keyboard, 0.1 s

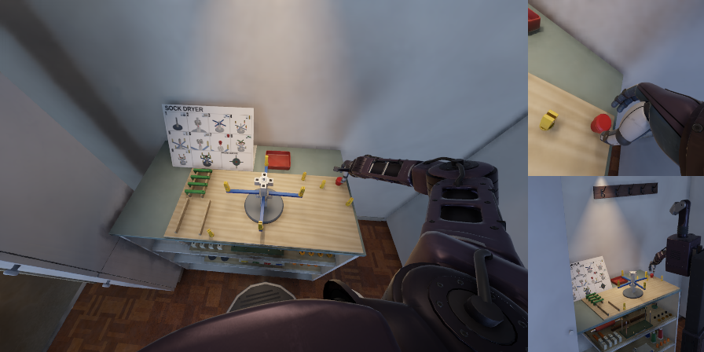R 351 634 472, 0 100 0, 30 0 95, 44, tips 12 11 105, 20 68 106, 5 67 105, -8 33 56, -18 33 50. Base. Camera 709, 0 80 60, 100 0 0

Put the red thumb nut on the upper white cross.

> f8 w1
